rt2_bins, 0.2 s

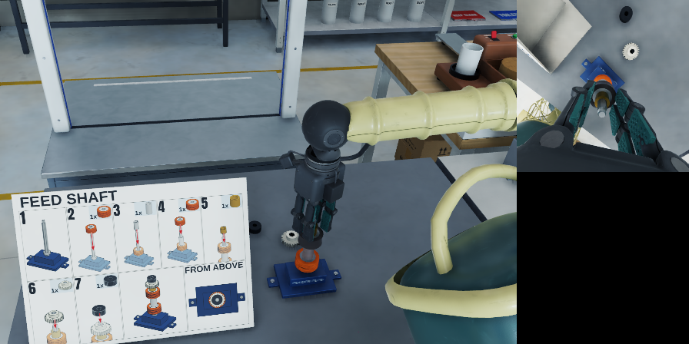R 522 -249 169, 0 0 -100, 0 -100 0, 36. Base. Camera 42 306 850, 60 -51 -61, -62 -78 4

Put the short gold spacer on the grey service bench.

0 128 129 128 128 128 128 225 128 128 128
